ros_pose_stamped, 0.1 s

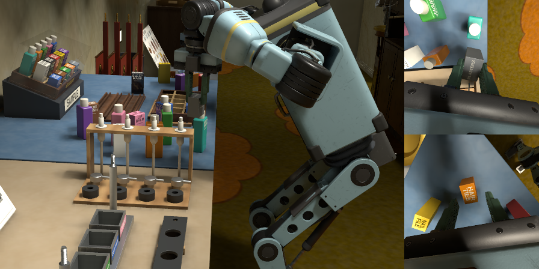R 384 -365 85, 0 0 -100, -82 57 -1, 52. L 344 419 158, 1 0 -100, -95 32 -1, 29. Base. Camera 298 1829 525, 2 -95 -31, -100 -3 4
right_pose: {position: {x: 0.3844, y: -0.3653, z: 0.0846}, orientation: {x: -0.464, y: 0.886, z: -0.003, w: 0.001}}
right_gripper: {position: 0.0517}
left_pose: {position: {x: 0.3443, y: 0.4193, z: 0.1583}, orientation: {x: -0.583, y: 0.812, z: -0.002, w: 0.002}}
left_gripper: {position: 0.0286}
base: {forward: 0.0000, left: 0.0000, turn_left: 0.000}

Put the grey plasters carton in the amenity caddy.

right_pose: {position: {x: 0.3845, y: -0.3654, z: 0.0842}, orientation: {x: -0.464, y: 0.886, z: -0.003, w: 0.001}}
left_pose: {position: {x: 0.3459, y: 0.3779, z: 0.1808}, orientation: {x: -0.598, y: 0.802, z: 0.000, w: -0.002}}
left_gripper: {position: 0.0226}
base: {forward: 0.0001, left: 0.0000, turn_left: 0.000}
